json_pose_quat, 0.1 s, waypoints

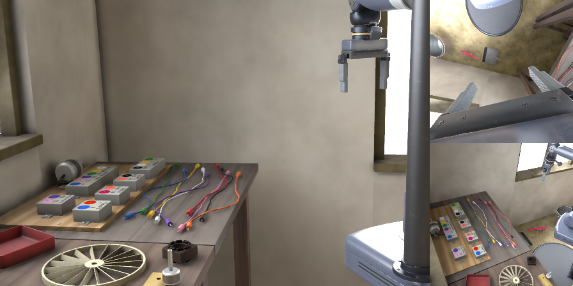R 394 -43 302, 0 0 -100, 0 100 0, 110. Base. Camera -812 801 458, 92 -33 -20, -34 -94 -4
{"arm": {"position": [0.394, -0.043, 0.302], "rotation": [0.001, 0.000, 1.000, 0.000], "gripper": 0.110}, "base": [0.000, 0.000, 0.000]}

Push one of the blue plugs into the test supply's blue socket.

{"arm": {"position": [0.395, -0.043, 0.301], "rotation": [0.000, 0.000, 1.000, 0.000]}, "base": [0.030, 0.004, 0.088]}
